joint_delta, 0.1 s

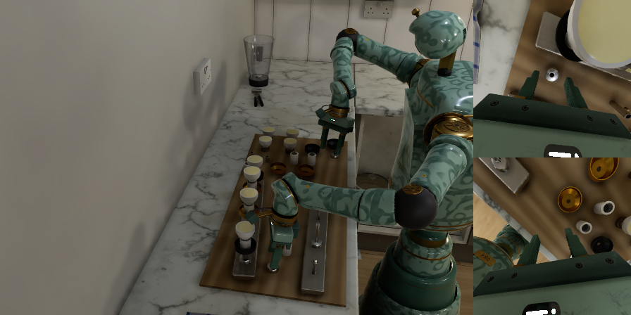R joints 112 34 -110 131 107 -76 60, 354 -80 1020, 11 17 -98, 85 -52 0, 51. L joints 96 72 -102 98 107 -84 64, 480 438 967, 16 4 -99, 21 -98 0, 51. Torso joints 359. Base. Camera 373 1375 1821, 18 -84 -51, -98 -20 -1

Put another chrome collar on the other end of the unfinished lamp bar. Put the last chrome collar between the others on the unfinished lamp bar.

R467639490554461507340500 L494501500500492511496500 B500500500
